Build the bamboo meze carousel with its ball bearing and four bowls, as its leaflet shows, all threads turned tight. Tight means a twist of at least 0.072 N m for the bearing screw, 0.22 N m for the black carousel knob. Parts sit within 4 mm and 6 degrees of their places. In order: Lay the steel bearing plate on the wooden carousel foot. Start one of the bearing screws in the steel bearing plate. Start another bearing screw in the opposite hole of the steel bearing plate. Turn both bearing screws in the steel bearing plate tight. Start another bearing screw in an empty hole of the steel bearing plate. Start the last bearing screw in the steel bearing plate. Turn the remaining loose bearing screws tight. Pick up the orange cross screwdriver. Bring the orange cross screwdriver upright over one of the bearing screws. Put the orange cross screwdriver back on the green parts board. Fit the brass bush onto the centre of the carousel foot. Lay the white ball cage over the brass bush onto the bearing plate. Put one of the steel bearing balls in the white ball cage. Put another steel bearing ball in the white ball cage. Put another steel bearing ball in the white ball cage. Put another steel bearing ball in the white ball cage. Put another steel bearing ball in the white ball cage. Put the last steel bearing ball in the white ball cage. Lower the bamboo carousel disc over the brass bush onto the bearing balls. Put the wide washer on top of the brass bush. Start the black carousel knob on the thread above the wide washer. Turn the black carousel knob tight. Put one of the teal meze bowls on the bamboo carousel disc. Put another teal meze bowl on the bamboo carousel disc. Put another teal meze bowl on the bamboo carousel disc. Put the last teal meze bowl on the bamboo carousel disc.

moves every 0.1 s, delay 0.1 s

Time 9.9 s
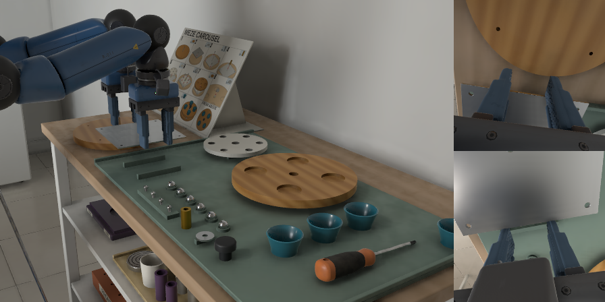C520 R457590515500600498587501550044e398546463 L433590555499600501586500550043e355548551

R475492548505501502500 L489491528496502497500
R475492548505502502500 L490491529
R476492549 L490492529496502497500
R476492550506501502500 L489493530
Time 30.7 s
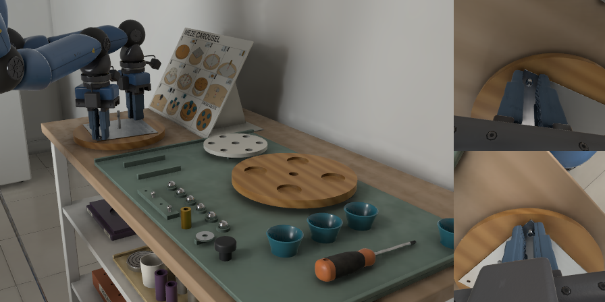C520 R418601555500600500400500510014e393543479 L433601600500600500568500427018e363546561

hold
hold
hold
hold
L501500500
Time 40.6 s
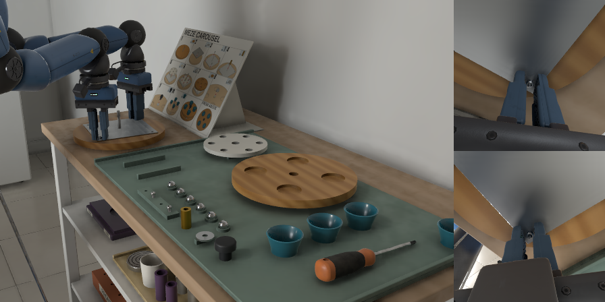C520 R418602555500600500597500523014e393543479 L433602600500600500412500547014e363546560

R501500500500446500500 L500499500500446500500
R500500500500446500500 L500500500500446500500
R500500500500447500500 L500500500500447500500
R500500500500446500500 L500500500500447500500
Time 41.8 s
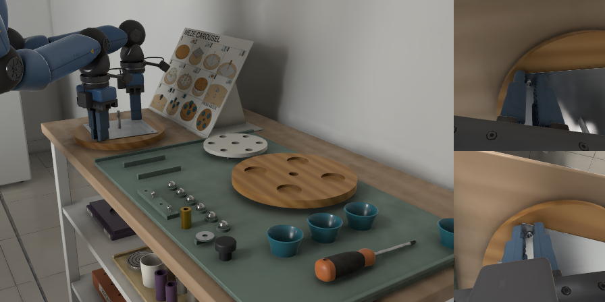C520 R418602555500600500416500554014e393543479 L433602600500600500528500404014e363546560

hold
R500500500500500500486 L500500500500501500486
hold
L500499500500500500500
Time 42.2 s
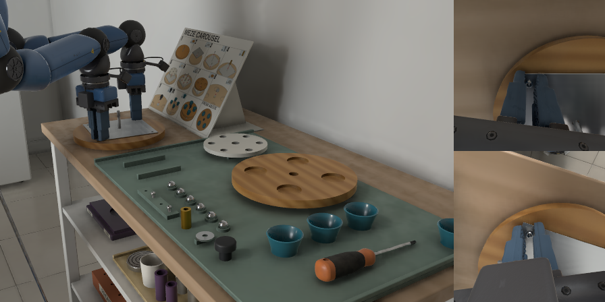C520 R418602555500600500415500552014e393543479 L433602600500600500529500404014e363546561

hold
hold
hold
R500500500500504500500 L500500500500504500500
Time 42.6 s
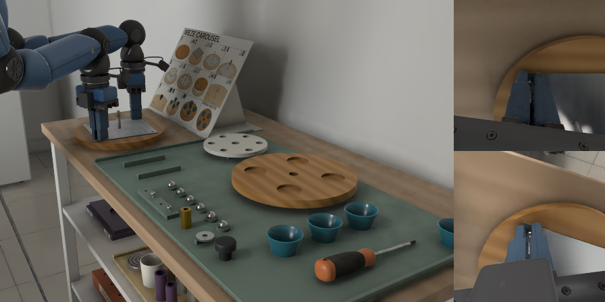C520 R418602555500600500415500553008e393543479 L433601600500600500528500404008e363546561

R500500500500523500500 L500500500500523500500
R500500500500544500500 L500500500500543500500
R500500500500552500500 L500500500500552500500
R500500500500553500500 L500500500500554500500
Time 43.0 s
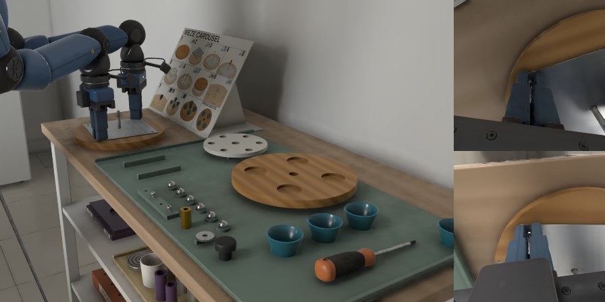C520 R418602555500600500456500590008e393543479 L433601600500600500474500403008e363546561

R500500500500554500500 L500500500500554500500
R500500500500554500500 L500500500500553500500
R500500500500553500500 L500500500500553500500
R500500500500553500500 L500500500500554500500
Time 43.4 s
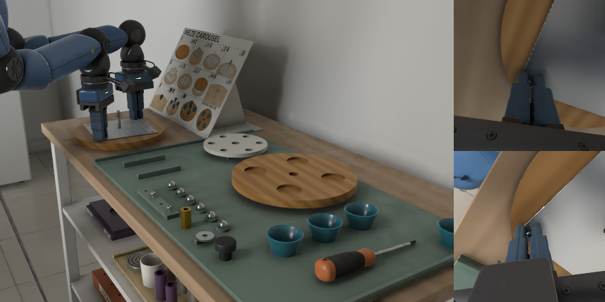C520 R418602554500600500536500593008e393543479 L433601600500600500411500454008e363546561

R500500500500554500500 L500500500500554500500
R500500501500554500500 L500500500500554500500
R500500501500554500500 L500500500500554500500
R500500501500554500500 L500500500500553500500
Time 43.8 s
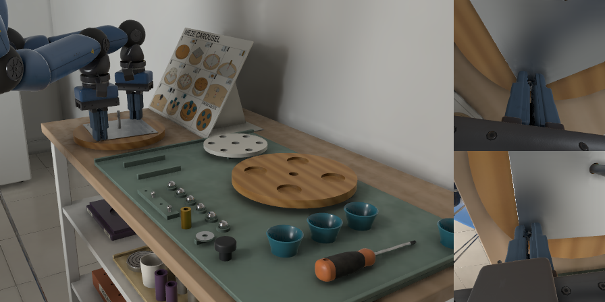C520 R418602554500600500593500536008e393543479 L433602600500600500406500535008e363546561

R500500501500554500500 L500500500500553500500
R500500501500553500500 L500500500500554500500
R500500501500553500500 L500500500500554500500
R500500501501554500500 L500500500500554500500
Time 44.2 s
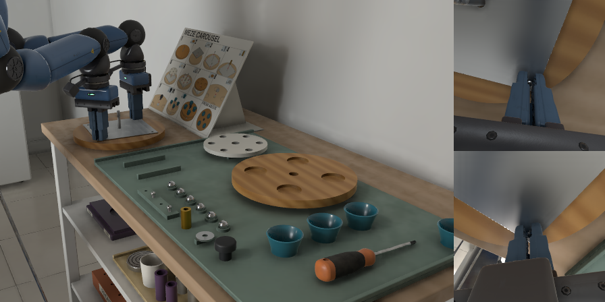C520 R418602554500600500590500455008e393543479 L433602600500600500463500593008e363546561

R500500501501554500500 L500500500500554500500
R501500501500554500500 L500500500500553500500
R501500501500554500500 L500500500500553500500
R501500501500553500500 L500500500500554500500
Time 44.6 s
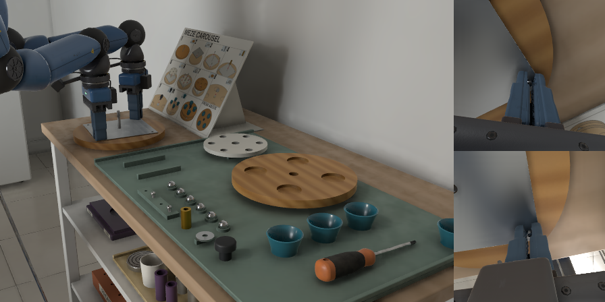C520 R418602554500600500527500404008e393543479 L433602600500600500544500590008e363546561

R501500500500553500500 L500500500500554500500
R501500500500554500500 L500500499500554500500
R501500500500554499500 L500500499500554500500
R501500500500554499500 L500500499500554500500
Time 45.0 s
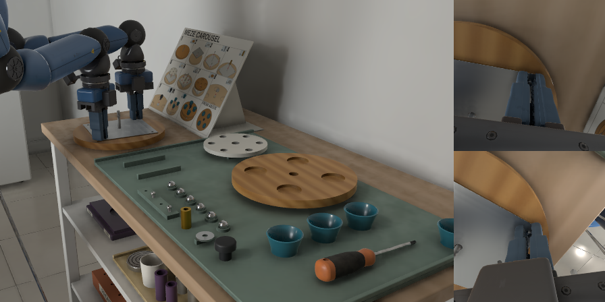C520 R418602555500600500447500415008e393543479 L433602600500600500596500528008e363546561

R501500500501554500500 L500500500500553500500
R500500500501554500500 L500500500500554500500
R500500500500554500500 L500499500500554500500
R500500500500550500510 L500499499500550500510
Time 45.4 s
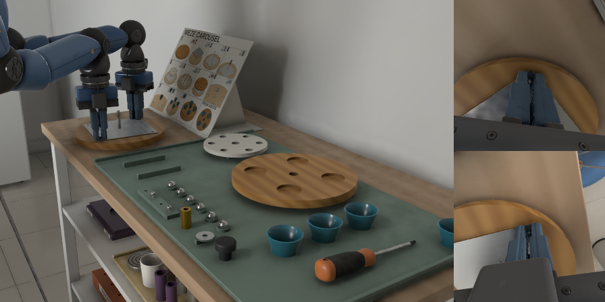C520 R418602555500600500402500482008e393543479 L433602600500600500585500448008e364546561

R500500500500530500506 L500499499500530500506
R500500500500510500500 L500499499500510500500
hold
hold
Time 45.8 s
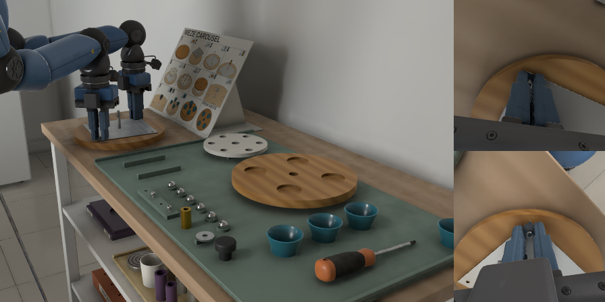C520 R418602555500600500400500510018e393543479 L433602600500600500568500426014e364546561

L500500500
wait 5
L500499500
hold
hold
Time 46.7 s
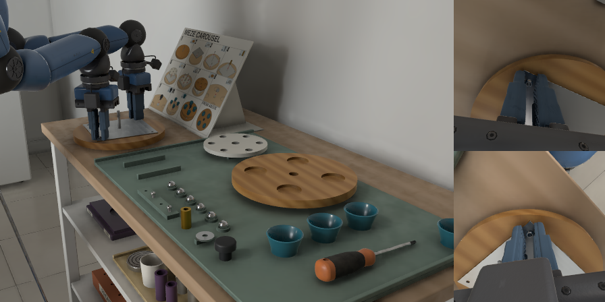C520 R418602555500600500400500509014e393543479 L433601600500600500568500427014e364546561

hold
R500500500500477500500 L499500500500477500500
R500500500500454500500 L499500500500454500500
R500500500500447500500 L500500500500447500500
R500500500500447500500 L500500500500447500500
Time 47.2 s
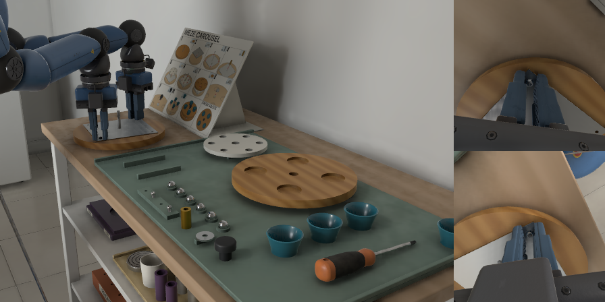C520 R418602555500600500406500465014e393543479 L433601600500600500593500464014e363546561

R500500500500446500500 L500500500500446500500
R500500500500446500500 L500500500500446500500
R500500500500446500500 L500499500500446500500
R500500500500446500500 L500499500500446500500
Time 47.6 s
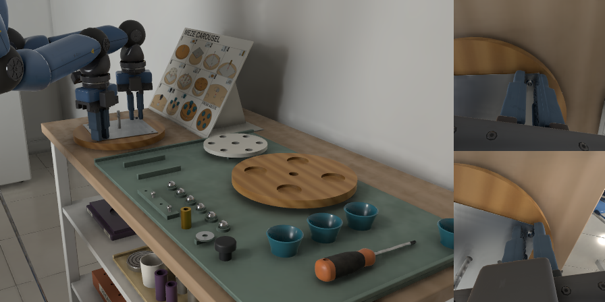C520 R418602555500600500463500407014e393543479 L433602600500600500589500545014e363546561

R500500500500446500500 L500500500500446500500
R500500500500447500500 L500500500500447500500
R500500500500447500500 L500500500500447500500
R500500500500446500500 L500500500500446500500
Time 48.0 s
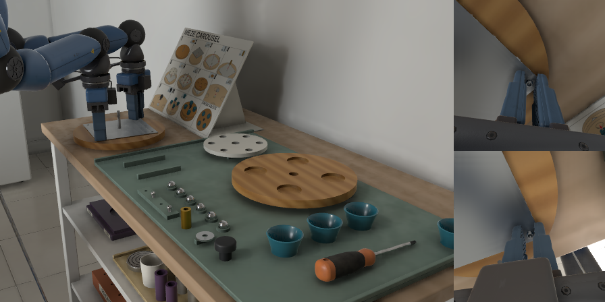C520 R418602555500600500553500415014e393543479 L433602600500600500517500599014e363546561

R500500500500446500500 L500500500500446500500
R500500500500446500500 L500499500500447500500
R500500499500446500500 L500499500500447500500
R500500500500446500500 L500500500500446500500
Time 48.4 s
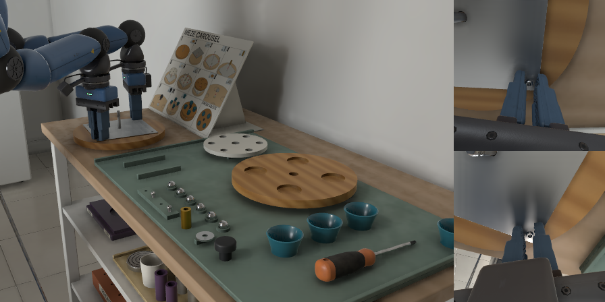C520 R418602555500600500596500472014e393543479 L433601600500600500447500585014e363546560

R500500500500447500500 L500500500500446500500
R500500500500447500500 L500500500500446500500
R500500500500446500500 L500500500500446500500
R500500500500446500500 L500500500500447500500
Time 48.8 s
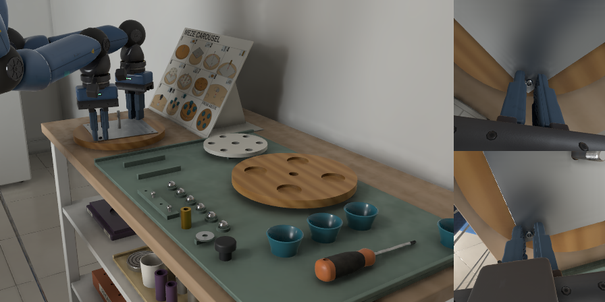C520 R418602554500600500585500552014e393543479 L433602600500600500402500518014e363546561

R500500501500447500500 L500499500500447500500
R500500500500447500500 L500499500500446499500
R499500500500446500500 L500500500500446499500
R499500500500446500500 L499500500500446500500
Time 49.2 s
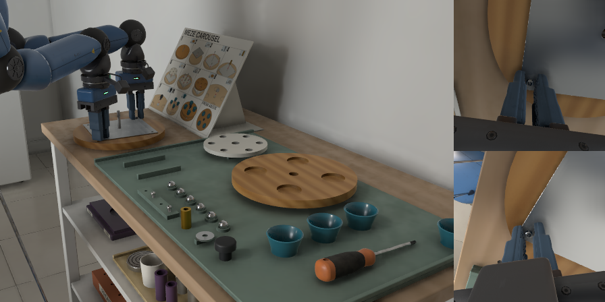C520 R418602555500600500519500598014e393543479 L433601600500600500421500439014e363546561

R499500500501446500500 L500500500500446500500
R500500500501446500500 L500500500500447500500
R500500500500446500500 L500500500500447500500
R501500500500450500500 L500500500500450500500
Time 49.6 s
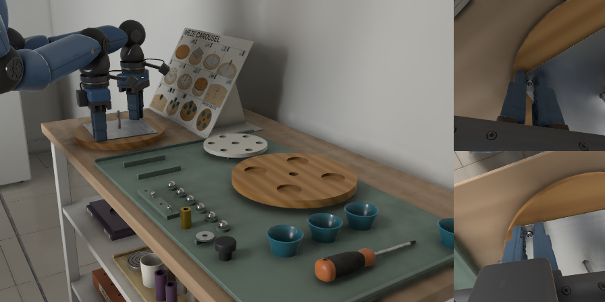C520 R418602555500600500440500580014e393543479 L433601600500600500491500400014e363546561

R500500500500470500500 L500500500500469500500
R500500500500490500500 L500499500500490500500
hold
R500500500500500500486 L500500500500500500486
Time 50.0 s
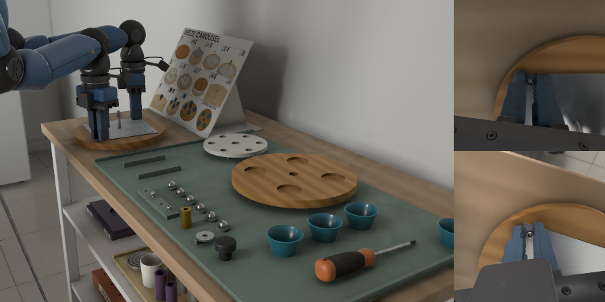C520 R418602555500600500415500552014e393543479 L433601600500600500529500404014e363546561

hold
hold
hold
hold
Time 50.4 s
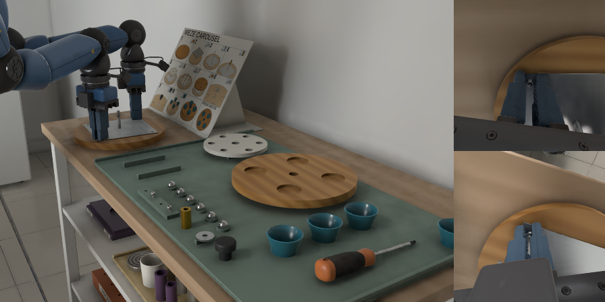C520 R418602555500600500415500552008e393543479 L433601600500600500529500404008e364546561

hold
R500500500500504500500 L500500500500504500500
R500500500500523500500 L500500500500523500500
R500500500500544500500 L500500500500544500500
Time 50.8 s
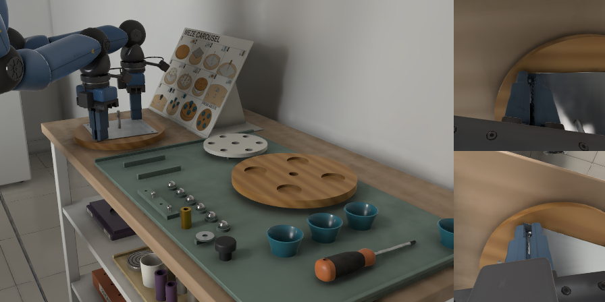C520 R418602555500600500424500565008e393543479 L433601600500600500514500401008e364546561

R500500500500552500500 L500500500500552500500
R500500500500553500500 L500500500500553500500
R500500500500554500500 L500500500500554500500
R500500500500554500500 L500500500500554500500
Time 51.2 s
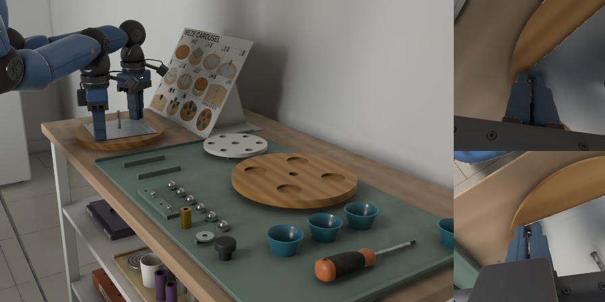C520 R418602555500600500506500600008e393543479 L433602600500600500429500430008e363546561

R500500500500554500500 L500500500500553500500
R500500500500553500500 L500500500500553500500
R500500501500553500500 L500499500500554500500
R500500501500554500500 L500499500500554500500
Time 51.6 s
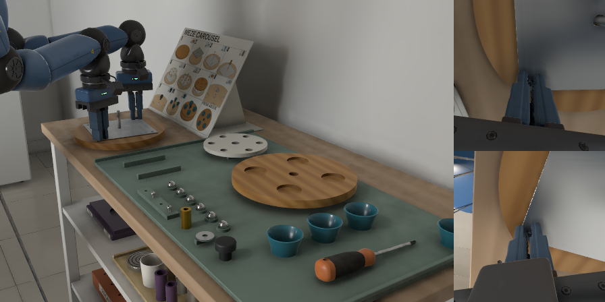C520 R418602554500600500571500571008e393543479 L433602600500600500400500494008e363546561

R500500501500554500500 L500499500500554500500
R500500501500554500500 L500499500500554500500
R500500501500554500500 L500499500500553500500
R500500501501554500500 L500499500500553500500
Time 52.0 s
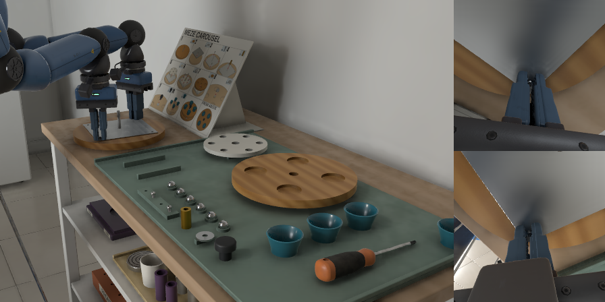C520 R418602554500600500600500495008e393543479 L433602600500600500429500570008e363546560

R500500501501553500500 L500499500500554500500
R500500501500553500500 L500499500500554500500
R500500501500554500500 L500499500500554501500
R500500501500554500500 L500499500500554501500
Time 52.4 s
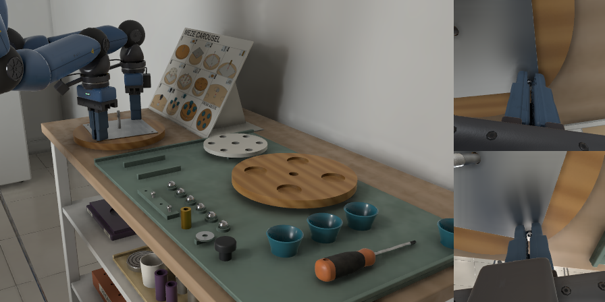C520 R418602554500600500564500423008e393543479 L433602600500600500504500600008e363546561

R501500501500554500500 L500499500500554500500
R501500500501553500500 L500499500500553500500
R501500500501554499500 L500499500500553500500
R501500500500554500500 L500499500500554500500
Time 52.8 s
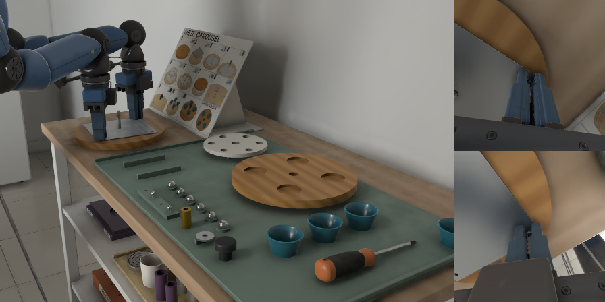C520 R418602555500600500486500401008e393543478 L433602600500600500576500565008e363546561

R500500500500553500500 L500499500500554500500
R500500500500554500500 L500499500500553500500
R500500500500554500500 L500499500500553500500
R500500500500553500500 L500499500500554500500
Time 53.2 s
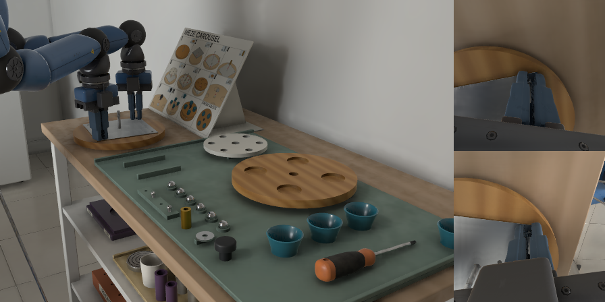C520 R418602555500600500417500444008e393543479 L433602600500600500599500487008e363546561

R500500500500553500500 L500499500500554500500
R500500500500550500510 L500499500500550500510
R500500500500531500506 L500499500500531500506
R500500500500510500500
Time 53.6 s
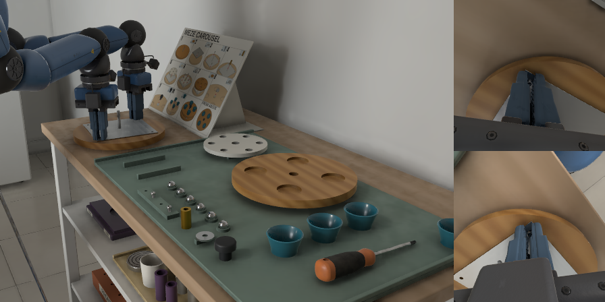C520 R418602555500600500400500508008e393543479 L433602600500600500569500427008e363546561

hold
hold
hold
hold
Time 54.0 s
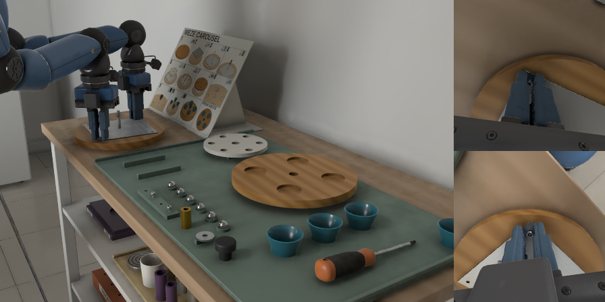C520 R418602555500600500400500509014e393543479 L433601600500600500568500427014e364546561

hold
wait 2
R500500500500479500500 L500500500500479500500
R500500500500457500500 L500500500500457500500
R500500500500450500500 L500500500500450500500
